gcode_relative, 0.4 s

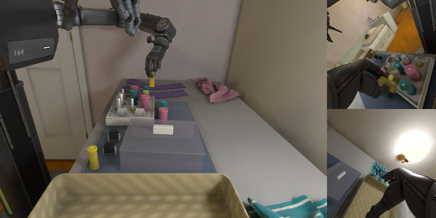R 502 -298 1134, 0 0 -100, 100 0 0, 81, tips 13 -10 103, 18 89 104, 3 90 105, -11 90 102, -24 88 86. L 493 164 943, 0 -3 -100, 29 96 -3, 13, tips 13 -24 104, 20 -50 105, 5 -49 105, -8 -34 51, -17 -33 46. Base. Camera 630 -569 1143, -10 90 -43, 99 13 5

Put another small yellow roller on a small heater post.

T2 G91 G1 X-85.1 Y-2.1 Z-4.8 A-0.3 B0.0 C-1.7 S0.5
T2 M100 (ring) 0.2 -0.8 -2.7
T2 M100 (little) -0.3 -1.1 -1.8
